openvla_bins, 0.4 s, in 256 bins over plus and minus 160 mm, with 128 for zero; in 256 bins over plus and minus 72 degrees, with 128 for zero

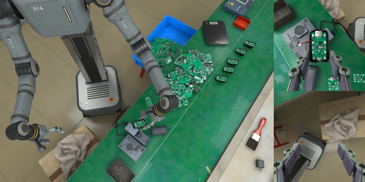R -434 238 976, 26 32 91, -81 59 3, 82. L 41 170 997, -46 52 72, -29 -85 43, 42. Camera 1135, 1 -38 -93

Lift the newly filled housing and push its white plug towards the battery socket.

198 118 92 100 164 63 197 59 159 59 149 94 117 82
